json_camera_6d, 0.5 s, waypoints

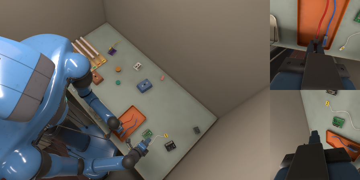R 86 323 1160, 54 -32 78, -37 74 56, 0. L -121 286 1336, 6 36 93, 71 63 -30, 13. Base. Camera 1416, 1 -43 -90
{"right": {"position": [0.086, 0.323, 1.160], "rotation": [0.755, 0.595, -0.277, -0.374, 0.736, 0.564], "gripper": 0.000}, "left": {"position": [-0.121, 0.286, 1.336], "rotation": [0.697, -0.684, 0.217, 0.714, 0.634, -0.296], "gripper": 0.013}, "base": [0.000, 0.000, 0.000]}

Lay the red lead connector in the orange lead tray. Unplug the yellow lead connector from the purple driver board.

{"right": {"position": [0.086, 0.323, 1.160], "rotation": [0.755, 0.595, -0.277, -0.373, 0.736, 0.564], "gripper": 0.000}, "left": {"position": [-0.122, 0.298, 1.358], "rotation": [0.699, -0.661, 0.272, 0.715, 0.632, -0.299], "gripper": 0.000}, "base": [0.000, 0.000, 0.000]}
